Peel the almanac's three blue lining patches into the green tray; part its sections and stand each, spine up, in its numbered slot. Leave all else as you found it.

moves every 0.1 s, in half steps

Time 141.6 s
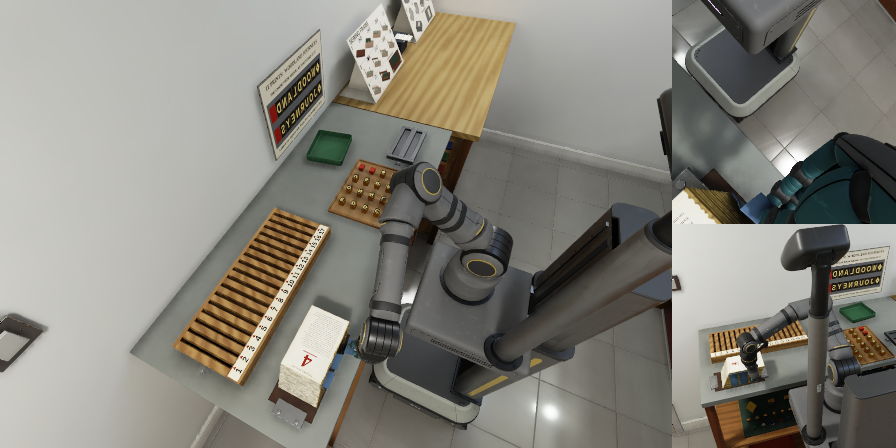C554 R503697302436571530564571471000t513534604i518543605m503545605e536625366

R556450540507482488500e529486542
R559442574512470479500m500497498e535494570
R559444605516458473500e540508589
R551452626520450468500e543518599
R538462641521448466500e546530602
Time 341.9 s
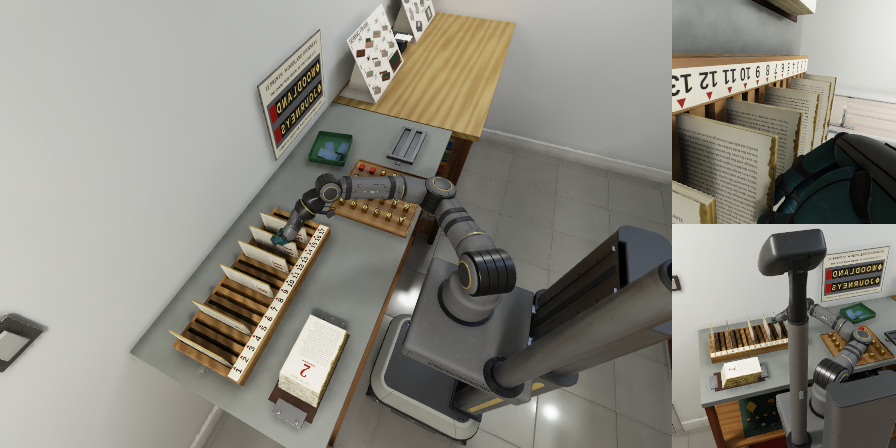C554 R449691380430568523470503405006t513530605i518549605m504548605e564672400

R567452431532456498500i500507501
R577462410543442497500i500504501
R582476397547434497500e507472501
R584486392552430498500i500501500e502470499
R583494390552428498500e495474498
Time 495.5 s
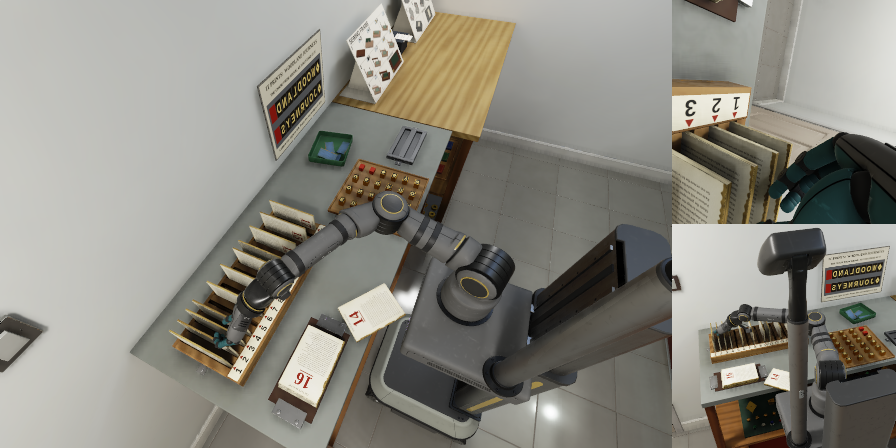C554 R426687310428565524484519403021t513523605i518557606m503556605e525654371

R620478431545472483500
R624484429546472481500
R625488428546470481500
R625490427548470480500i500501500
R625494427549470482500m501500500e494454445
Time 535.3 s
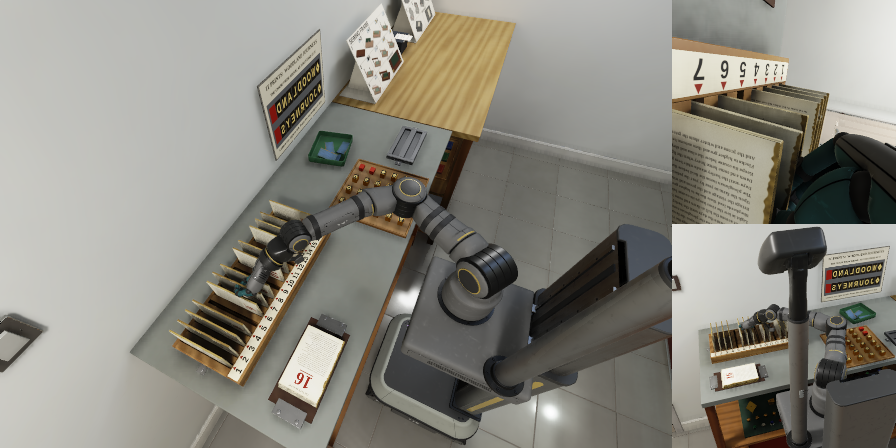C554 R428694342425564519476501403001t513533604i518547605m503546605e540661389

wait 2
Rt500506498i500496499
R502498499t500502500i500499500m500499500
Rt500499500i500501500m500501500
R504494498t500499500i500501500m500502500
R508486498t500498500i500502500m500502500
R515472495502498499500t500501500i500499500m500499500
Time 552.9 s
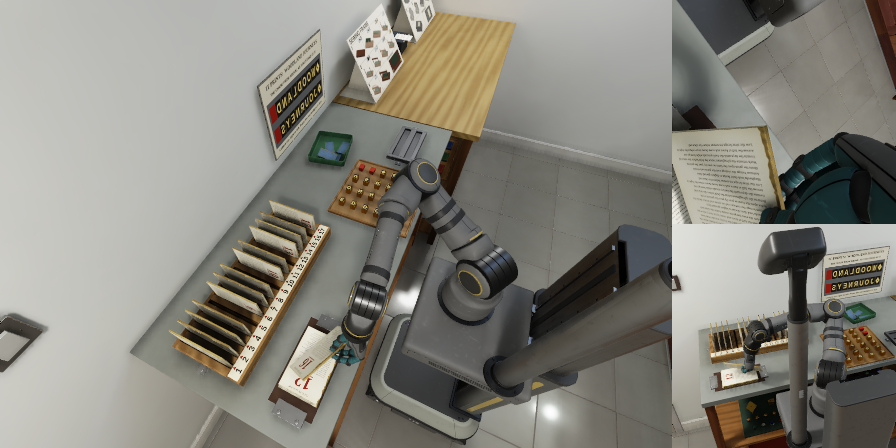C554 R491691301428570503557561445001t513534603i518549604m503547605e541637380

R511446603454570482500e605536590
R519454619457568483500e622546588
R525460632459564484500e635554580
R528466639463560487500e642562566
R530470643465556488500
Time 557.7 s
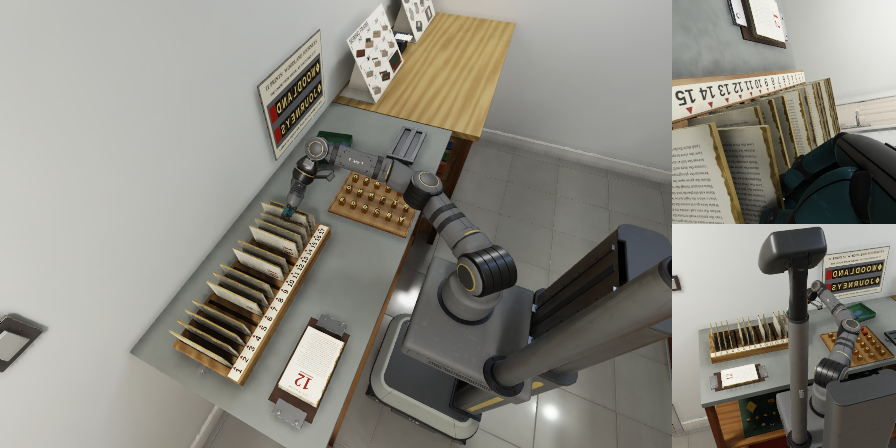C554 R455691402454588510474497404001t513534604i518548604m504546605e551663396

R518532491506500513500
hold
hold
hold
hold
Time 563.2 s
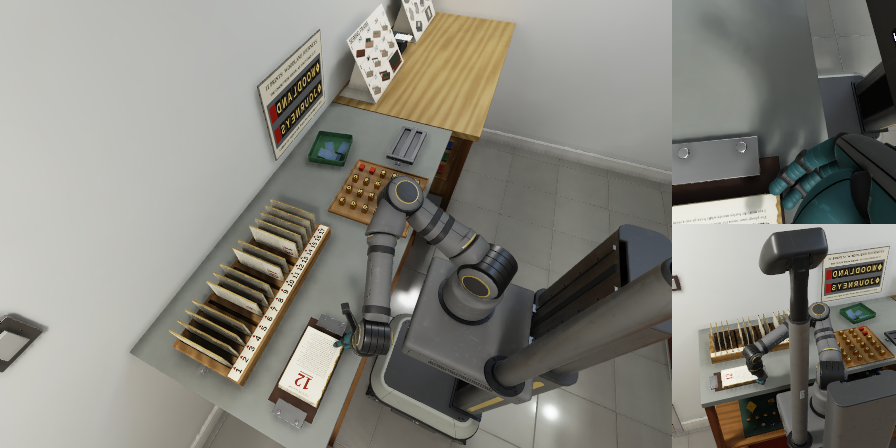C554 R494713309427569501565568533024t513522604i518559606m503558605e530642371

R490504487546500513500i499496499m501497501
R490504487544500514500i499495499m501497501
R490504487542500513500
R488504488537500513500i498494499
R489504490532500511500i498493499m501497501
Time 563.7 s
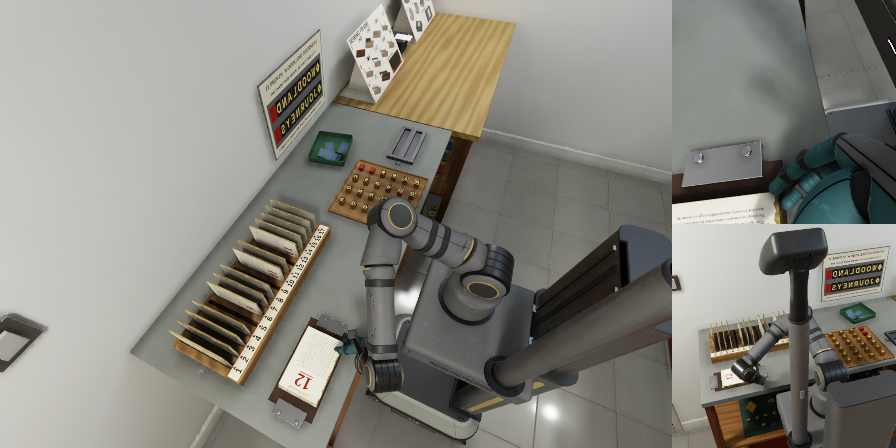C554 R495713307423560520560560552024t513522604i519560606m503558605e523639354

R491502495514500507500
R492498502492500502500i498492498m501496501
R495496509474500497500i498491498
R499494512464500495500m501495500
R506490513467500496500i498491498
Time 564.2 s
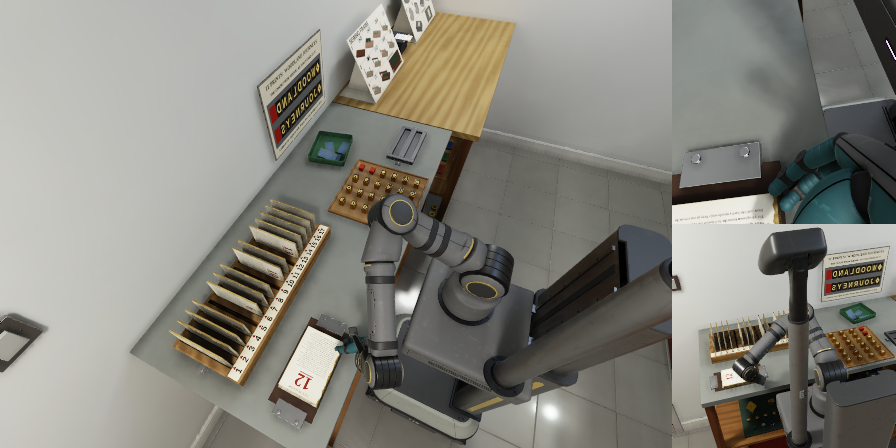C554 R495713308424563515561563547023t513522604i518558606m503557607e524638355

R511488515472500498500i498491497e527498567
R513488514m501497499
R511492510491500500500i500502500m500502499
Ri501506502
Rm499503500
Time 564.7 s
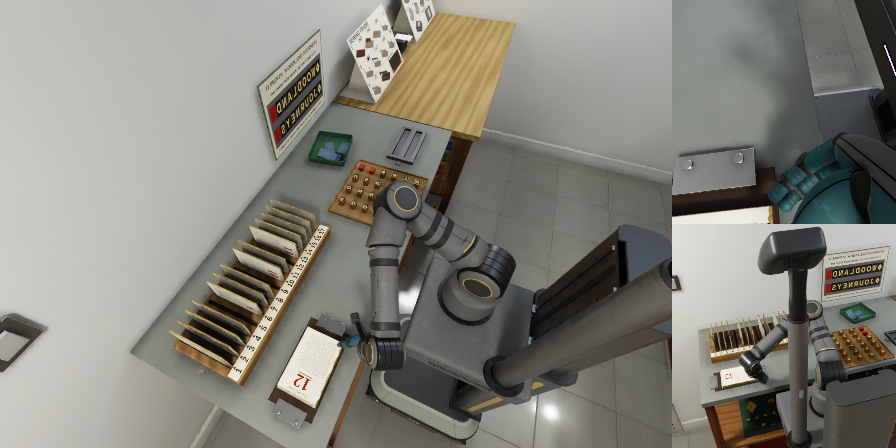C554 R497711309424564509562567541020t513522604i517554605m504555605e527638364

hold
hold
Ri500501500
hold
R499502503499500498500
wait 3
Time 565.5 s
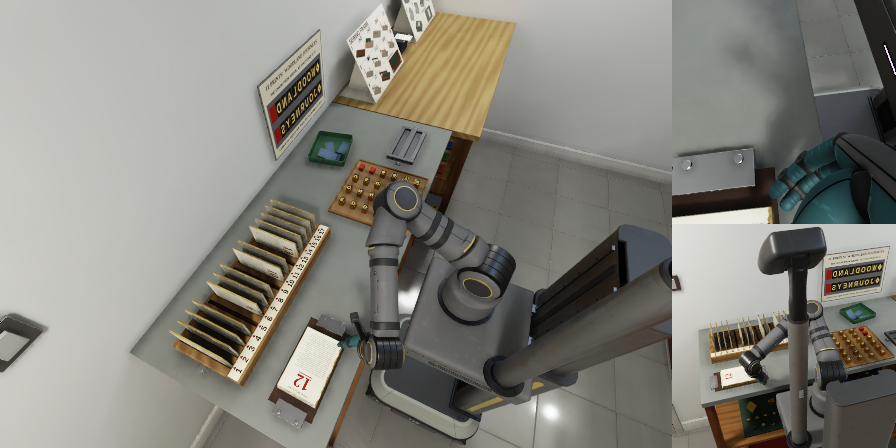C554 R497712309424565509562567541022t513522604i517557605m503556605e527638364

hold
R504486509
R503474516499498498500
R482474518498492492500
R453482513496484482500
R415492503492474473500
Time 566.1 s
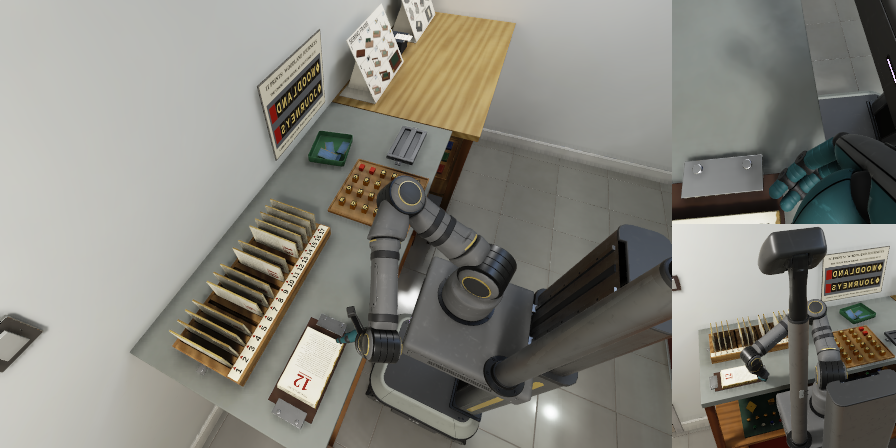C554 R495709311427568506563565542022t513522604i517557605m503556605e530637367

R387498496490466465500e476546500
R371500488488462461500
R364502485489460459500
R363506481488460457500
R369510480487460458500
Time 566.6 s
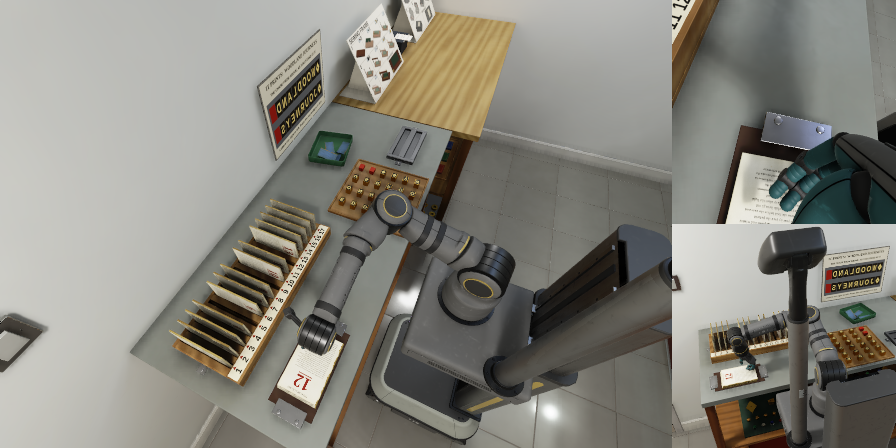C554 R471709308449584485567551554022t513522604i517557605m503556605e523647363

R391514481487466464500
R417516484492472473500
R450518488494480483500
R475516490498488490500
R500512491497494495500
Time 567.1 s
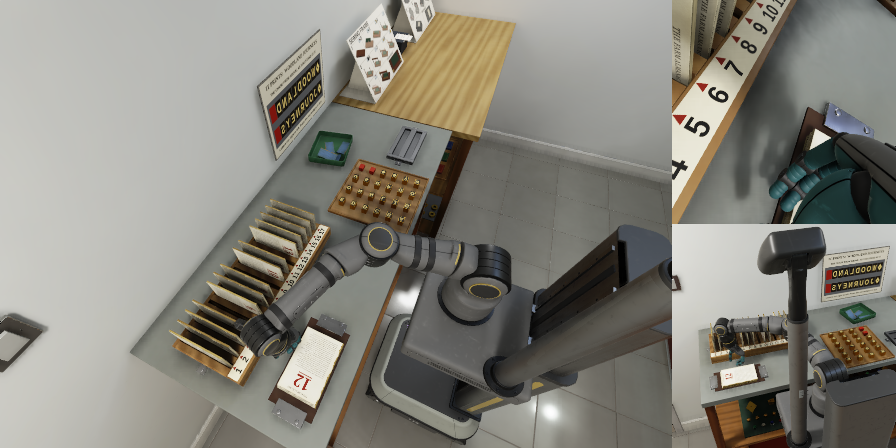C554 R456713304470591472565541564022t513522604i517557605m503556605e516655348

R519506489
R537502485
R550498479
R557500475
R560500473m500503500e507494523
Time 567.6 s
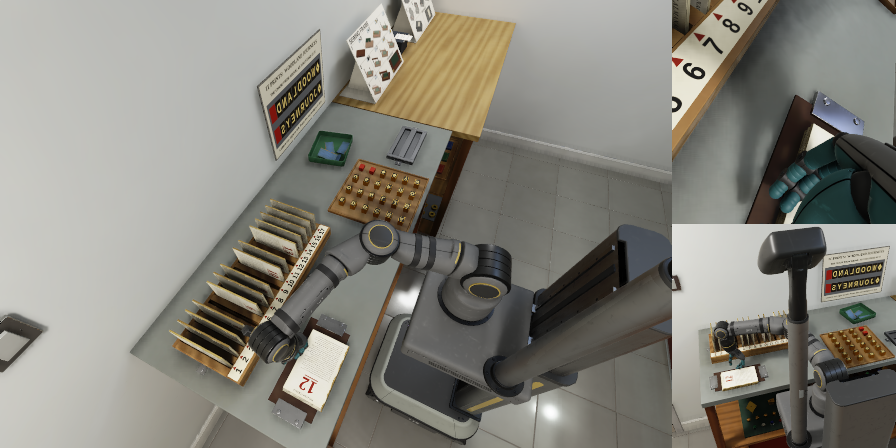C554 R462714301471591471565541564021t513522604i517557605m504555605e516654350

R560500473500500500500e505498520
R560500473m500503501
R560500473
R557498475m499503501
R547490482499502503500m499503501
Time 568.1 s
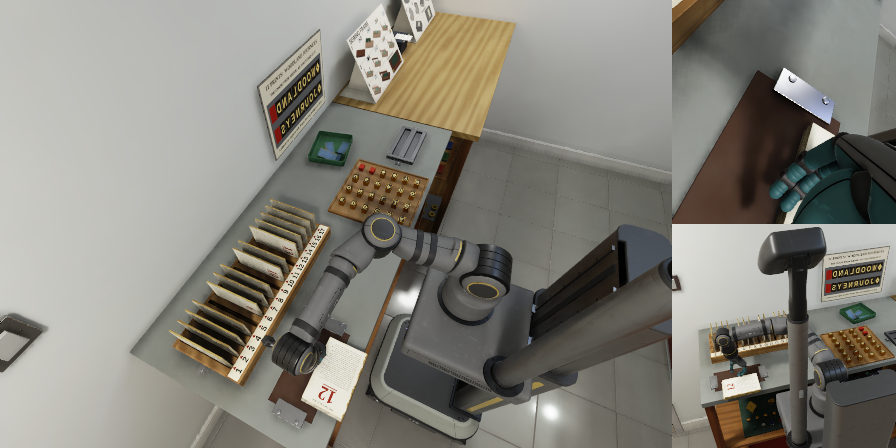C554 R474713295471591471565541564021t513522604i517557605m504556605e517653353

R540480490495506509500m499503501
R554468492486518522500m500503501
R581462488476530538500m500501500e541462578
R606466485468538549500m500499500e553460588
R621474480465540552500e555458578
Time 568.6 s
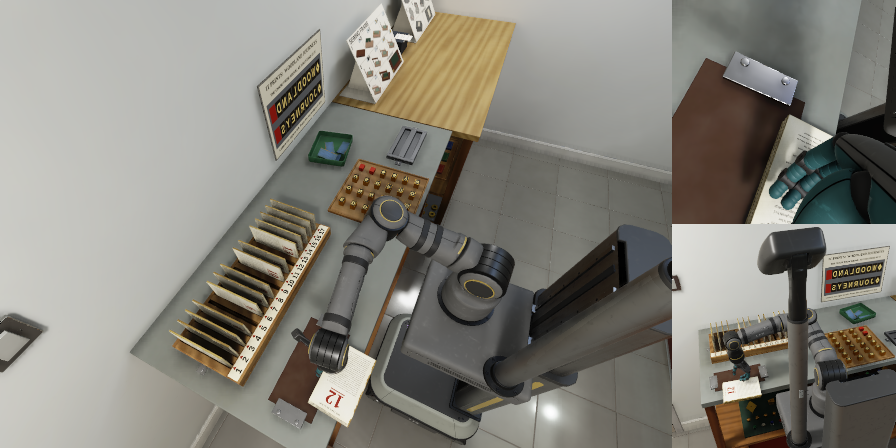C554 R486708292452582468564558551023t513522604i517557605m503558606e523647364

R626484476463540553500e549458556
R624490472464540550500e537456527
R609496473470534543500
R585500478477526531500
R553502486484514518500
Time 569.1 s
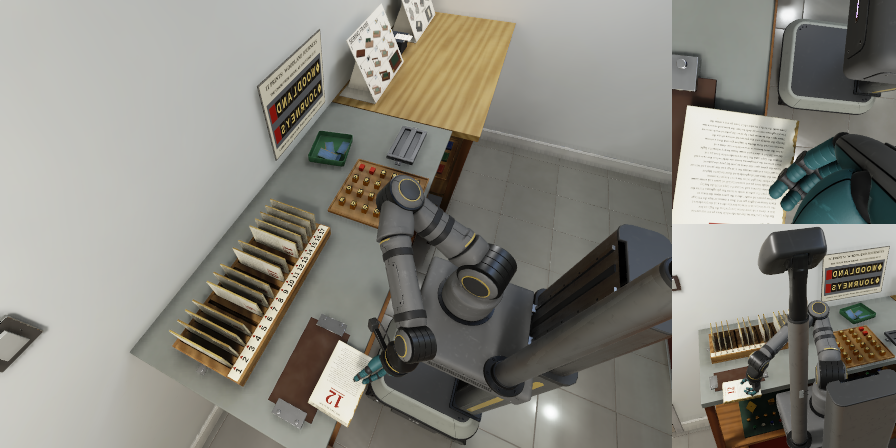C554 R507705287421553469548585521022t513522604i517557605m503557606e530639369

R526502494
hold
hold
hold
hold
R509536487506494508500t500494500i500505500m500505499
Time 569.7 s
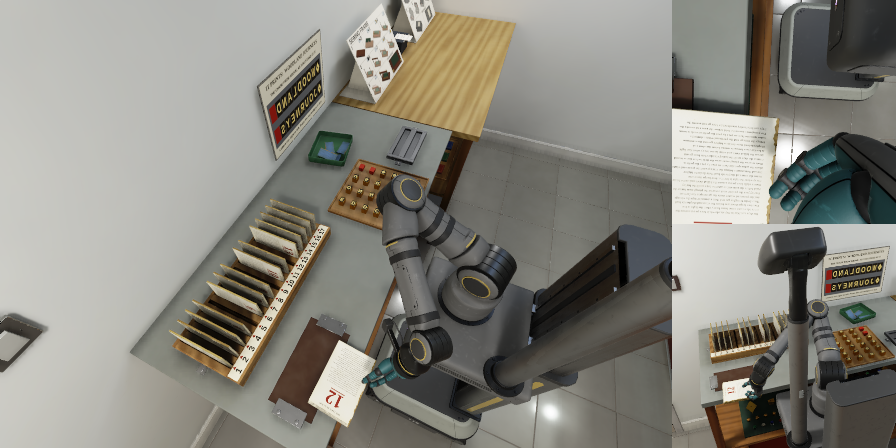C554 R511705286418548470546587516023t513522604i517557605m503557606e530637368

R518570474510486515500e462498425
R517590474510486515500
R506582488i500502500
R487556506502496504500
R473532517
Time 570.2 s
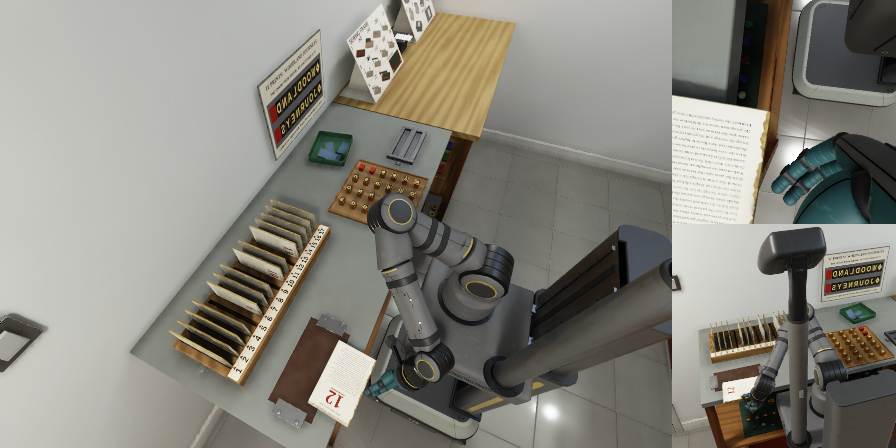C554 R512719283417544466538590523033t513516604i517562605m503562605e524639356

R460512523
R457500525t500503500i500498500m501498500
R466494521t500505500i500495500m501496500
R481492511
R494492505t500504500i500495500m500496500
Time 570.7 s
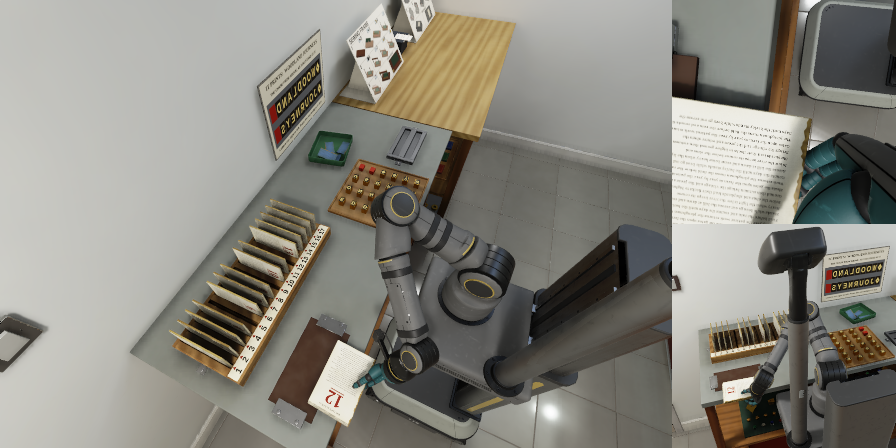C554 R505720286417544466538590523025t513521604i517558605m504559605e526638361

Rt500503500i500501500m500496500
Rt500503500
Rt500503500m500496500
R498490501t500503500m500496500
R501482502t500503500
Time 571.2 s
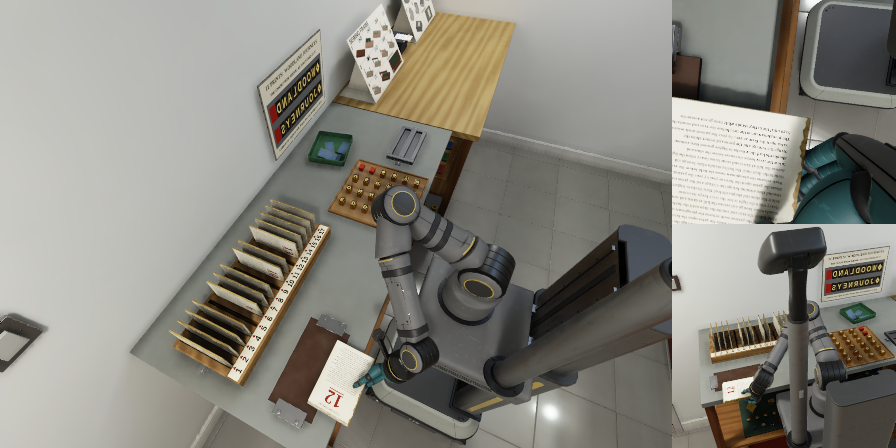C554 R505719286417544466538590523019t513525604i517559605m504554605e526638361

R501480502t500503500m500501500
Rt500503500
Rt500503500
Rt500503500
Rt500503500
Rt500504500
Rt500503499i500497499m500498499
Rt501510496i500492498m500495498
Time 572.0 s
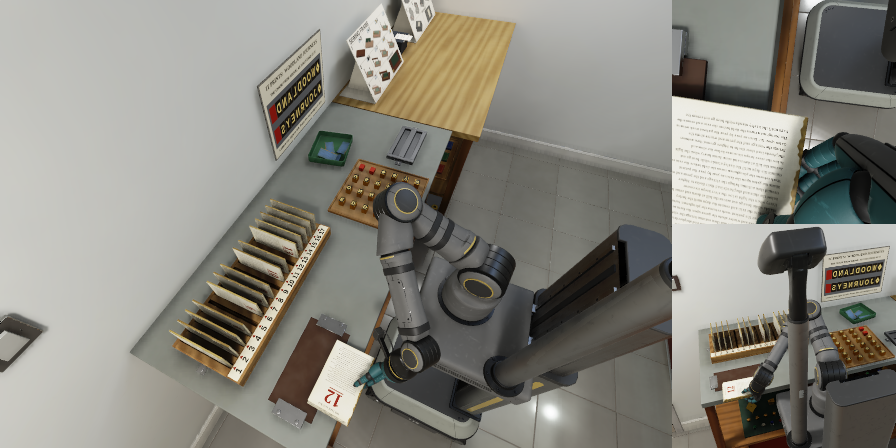C554 R505717286417544466538590523016t513529605i517559605m504556605e527637362

Rt502517492i500487496m500492497
Rt502521490i500486496m500491497
Rt502520491
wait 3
R497488504
R491474504
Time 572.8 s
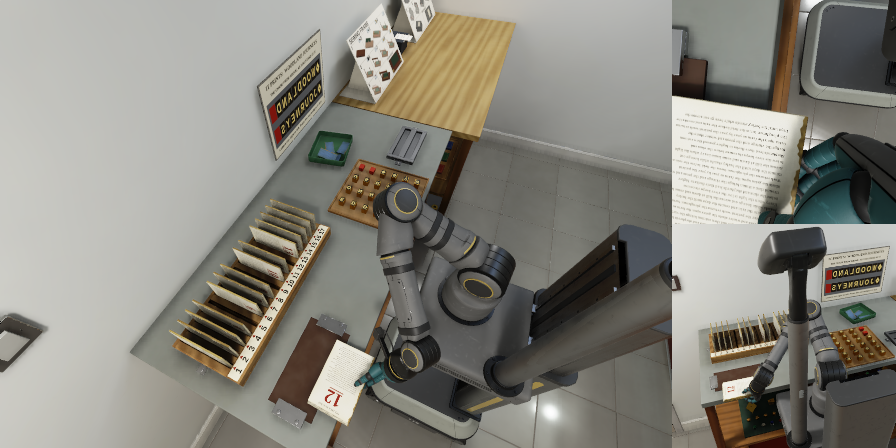C554 R505717286416543466537590523011t514531603i518556604m504554605e527637362

R484454508
R475438512e530486535
R468430517t501519492i499488497e533488542
R463428520
R459430522t500518492
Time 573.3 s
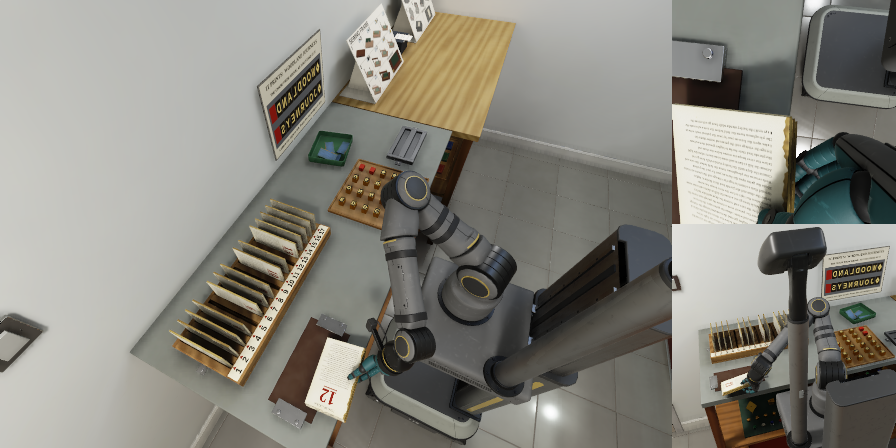C554 R500706288417544466538590523010t515532603i517556605m503553604e533634369

R457434521
R461442521
R467452518t499518492
R474464515i500488496
R481476511
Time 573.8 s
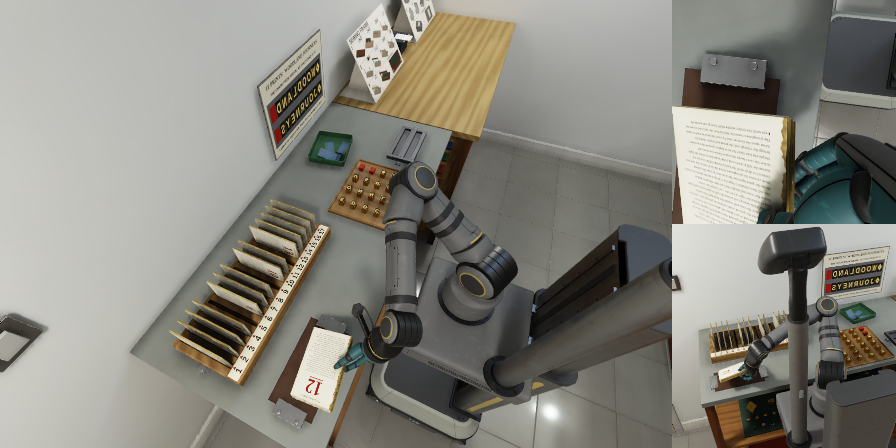C554 R493695292417544466538590523010t514532603i517556605m503553604e537633374

R488486508
hold
hold
hold
hold
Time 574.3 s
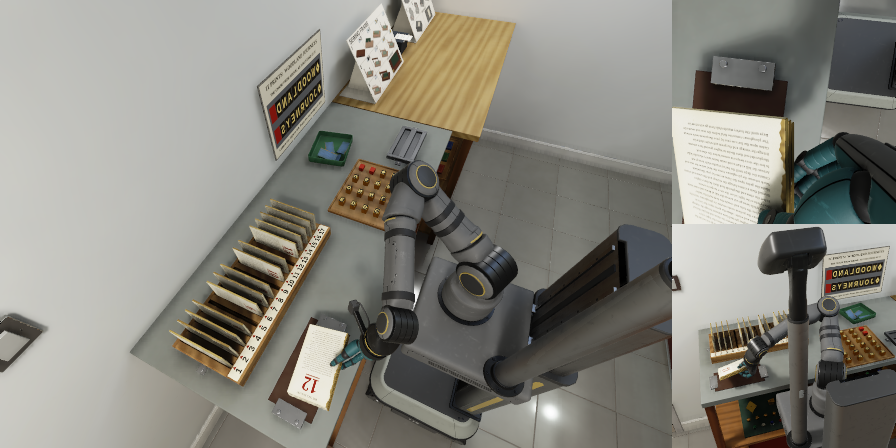C554 R491693293417544466538590523010t514532603i517555604m503553604e538633375

hold
hold
hold
Rt499518492
hold
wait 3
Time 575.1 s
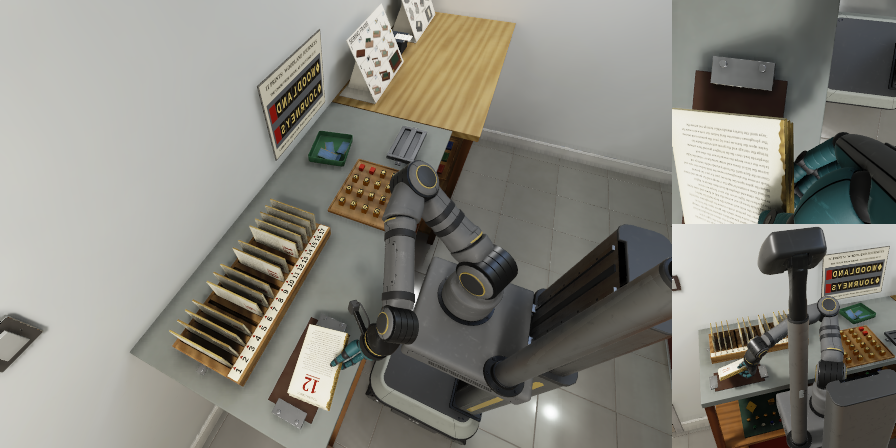C554 R491693293417544466538590523010t514532603i517555604m503553604e538633374

B500495500
B499485500
Ri500489497 B497472500
B496460501
B495450501
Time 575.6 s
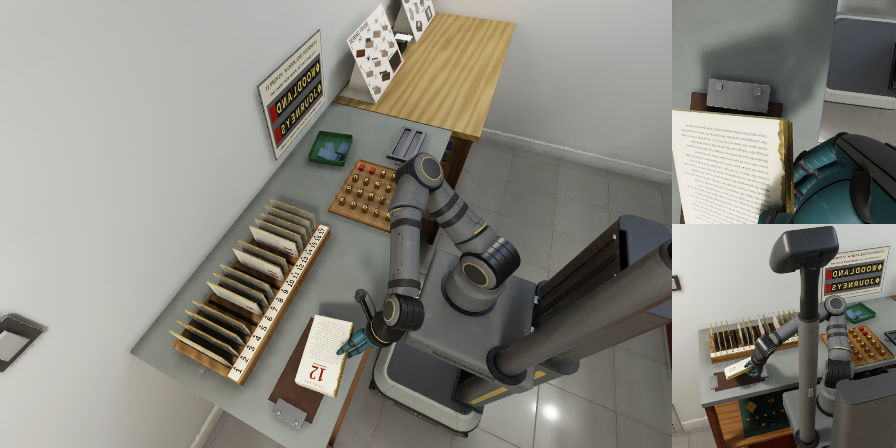C554 R496693301417544466538590523010t514532603i518555604m503553604e543633383

B494442501
B493436501
Rt499518492 B493432501
B493431501
B493433501
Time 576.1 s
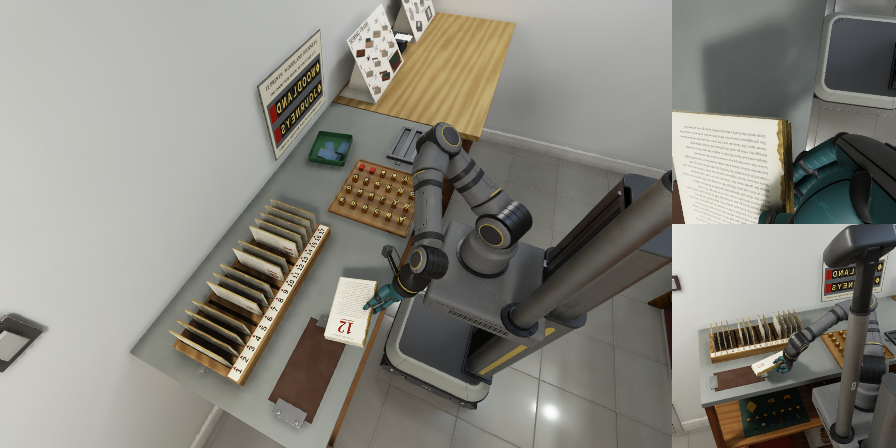C554 R513693329417544466538590523010t513532603i518555604m503553604e559633411

R500498500 B494437501
B495443500
B495452500
B496463501
B497475501
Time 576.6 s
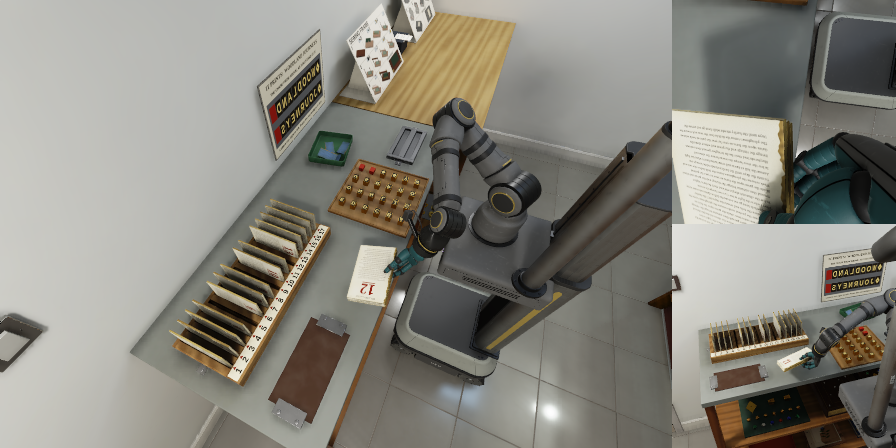C554 R528693352417544466537590523010t513532603i518555604m503553604e573633434

B499488500
hold
hold
hold
hold
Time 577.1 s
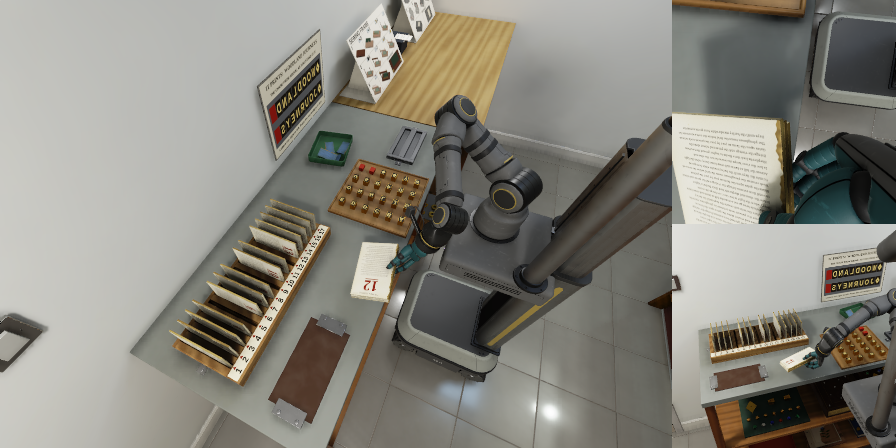C554 R529693354417544466538590523010t513532603i518555604m503553604e575633436

hold
hold
hold
hold
hold
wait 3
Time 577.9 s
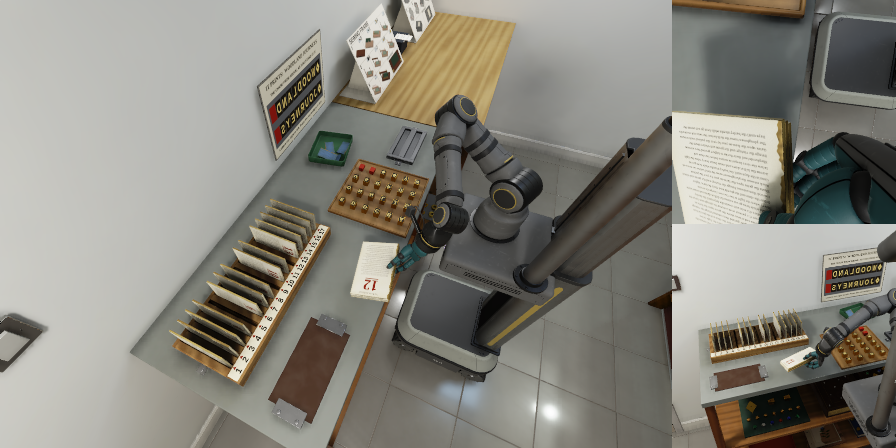C554 R529693354417544466538590523010t513532603i518555604m503553604e575633437

R500502491501506502500
R500508480501514506500
R499514465502526510500
R500518452502536514500
R499520445504542518500
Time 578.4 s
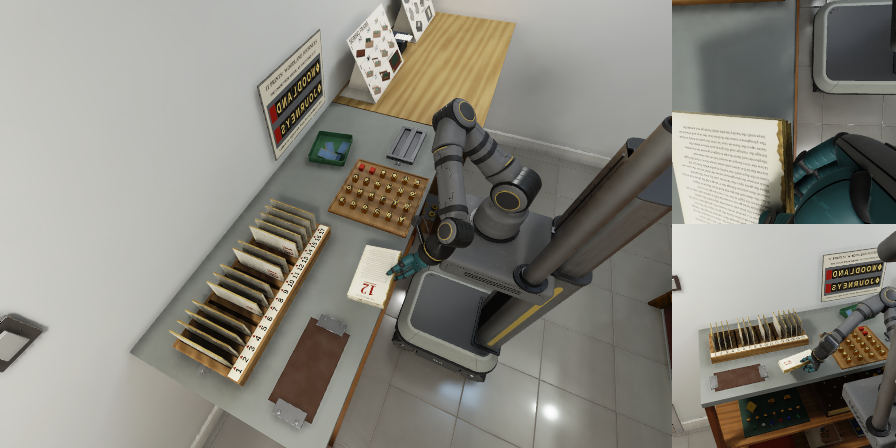C554 R529696349411540479536591519010t513532603i518555604m503553604e571630428

R499522441505544520500
R498522439503544521500
R498524439502544519500
R498526439502544519500
R501532440504544518500
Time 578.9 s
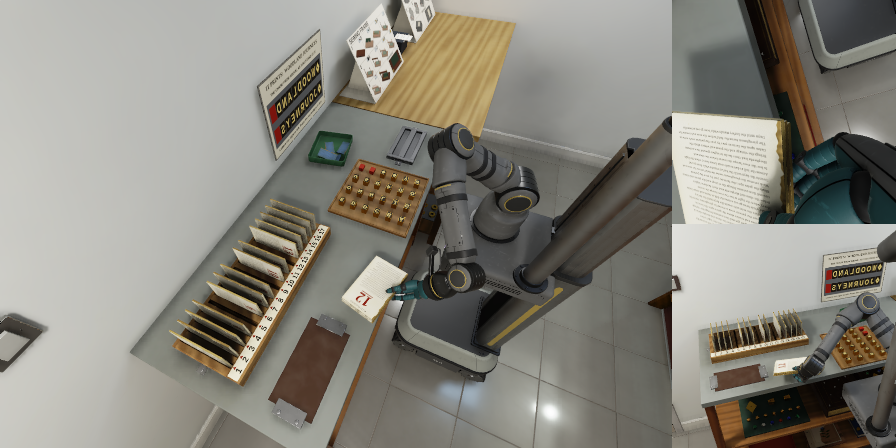C554 R528701338404528508529595512010t513532603i518555604m503553604e563629401

R501540440505544520500
R500548443504542518500
R499554454502534514500
R500556471501522511500
R500548487e491546462
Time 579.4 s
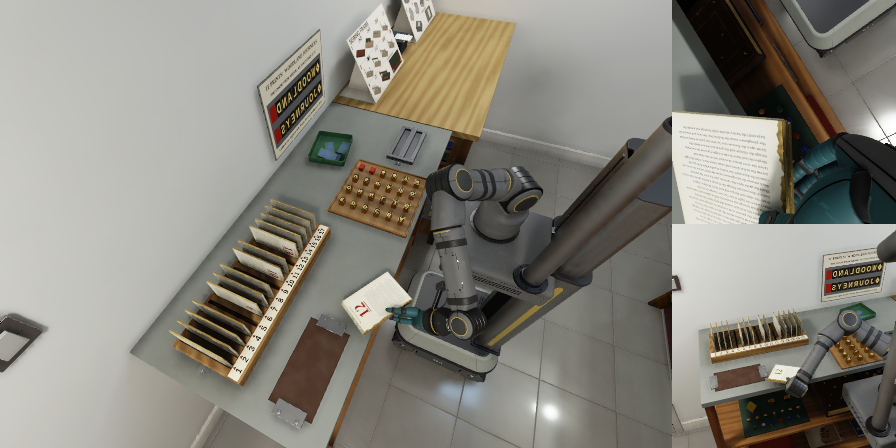C554 R527710329407518532522597508010t513532603i518555604m503553604e560640379

R500536496e493530481
hold
R501508502500500500500
hold
hold
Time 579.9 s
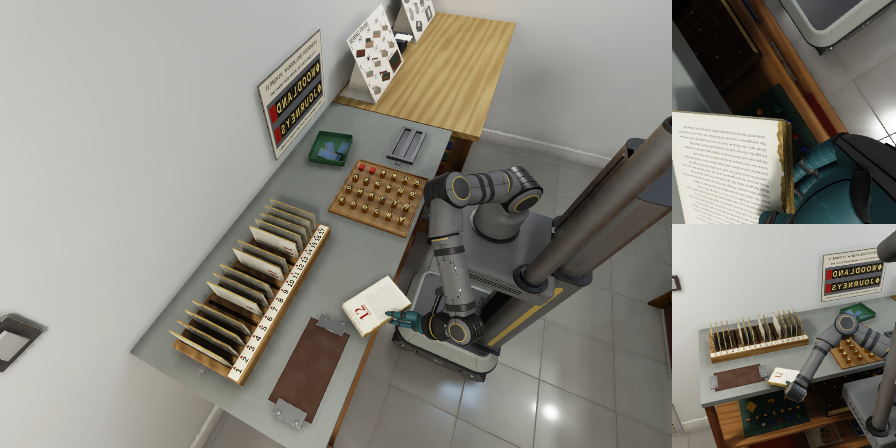C554 R527714328407517533521598507010t513532603i518555604m503553604e559644377

hold
R499498503
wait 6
Rm501494498
hold
R501504502
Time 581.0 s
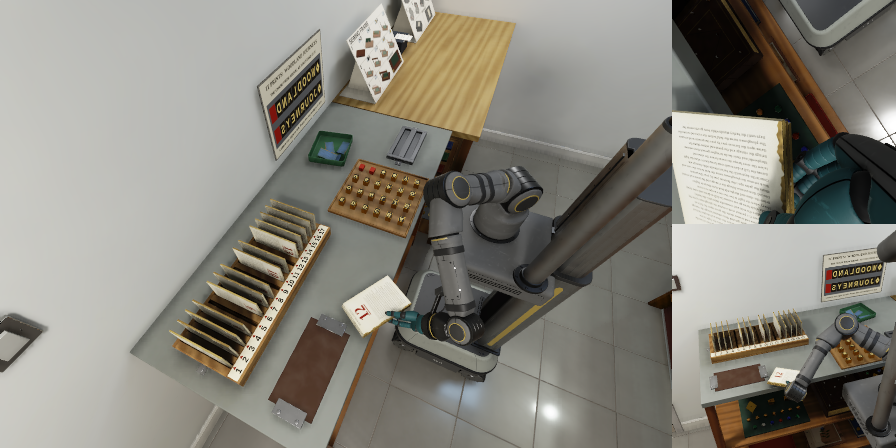C554 R527714328407518533521597507010t513532603i518555604m504553604e559644377

R499512503
R499518503500498500500
R499520503
R499518503
R501514502t499518491
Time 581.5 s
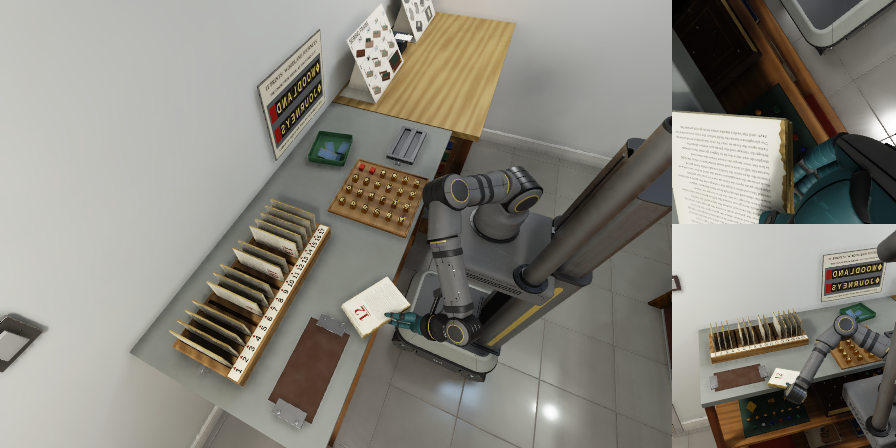C554 R527717329407518532521597508010t513532603i518555605m504554605e559645377

hold
hold
Rt500518492m500493497
Ri499488496
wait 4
R498498501
hold
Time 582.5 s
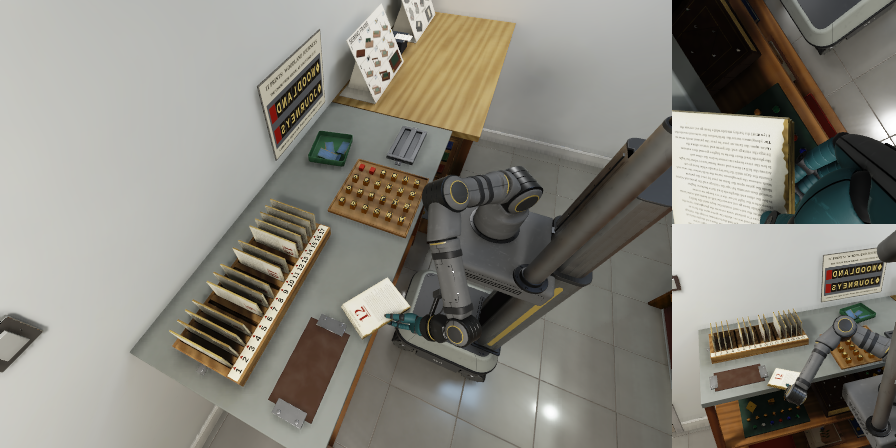C554 R527719328407517532521597508010t513532603i517555604m504554605e559646376

hold
hold
Rt501518492
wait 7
Rt500513495i500491498m500494498
Rt500505498i500497499m500498499
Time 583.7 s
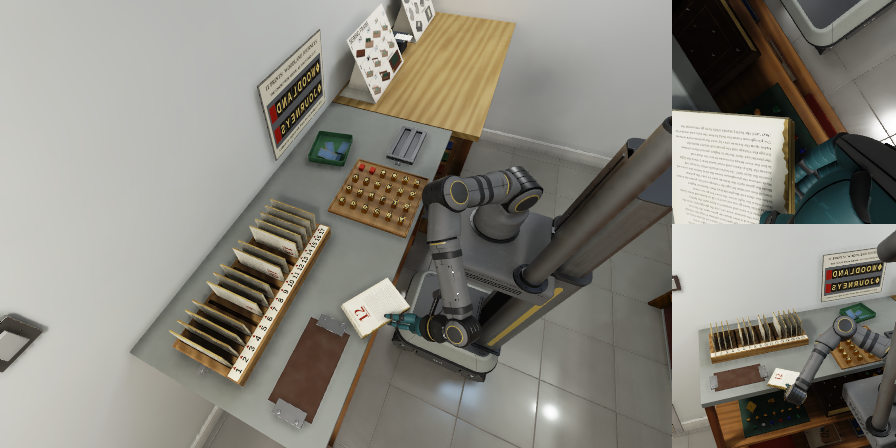C554 R527719328407517532521597508010t513532603i517556605m504554605e559646376

Rt500499500i500501500m500501500
Rt500499500i500501500
Rt500498500i500502500m500502500
Rt500498500i500502500m500502500
Rt500492500i500505500m500506500
Rt500490501i500506500m500506500
